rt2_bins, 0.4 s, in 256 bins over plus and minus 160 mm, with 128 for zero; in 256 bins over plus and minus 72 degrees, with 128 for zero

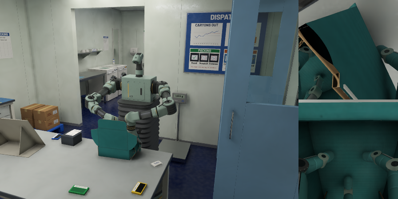R 513 -16 818, 0 0 -100, -91 41 0, 58, tips 0 -38 147, 31 19 146, -32 18 147. L 487 123 852, 0 0 -100, -9 100 0, 110, tips 0 62 146, 54 -33 147, -54 -33 147. Base. Camera 1833 710 1619, -91 -31 -26, -32 95 1

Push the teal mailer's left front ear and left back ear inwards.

0 128 128 128 128 128 128 122 128 129 127 128 128 128 128 128 128 125 154 138 128 128 128 58 128 128 129 128 129 128 128 129 129 128 128 128
